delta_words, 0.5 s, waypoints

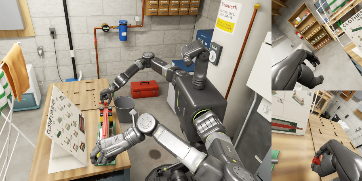R -184 811 1092, -4 99 -12, -95 0 32, 7, tips 15 30 124, 15 61 125, 7 44 65, -10 41 57, -21 41 52. L -102 609 471, -32 94 -10, 90 34 27, 34, tips 15 -22 124, 24 -71 125, 6 -71 125, -10 -40 66, -21 -39 59. Base. Camera 881, 2 54 84, 100 -3 0

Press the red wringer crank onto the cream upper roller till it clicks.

R right 13 up 17 near 60 tipaway 4 ccw 19 tipright 1 close 7t502518494i503482494m500501498r499501499l500501499 L right 0 close 1t500500500i500499500m500500500r500500500l500500500 B500500500
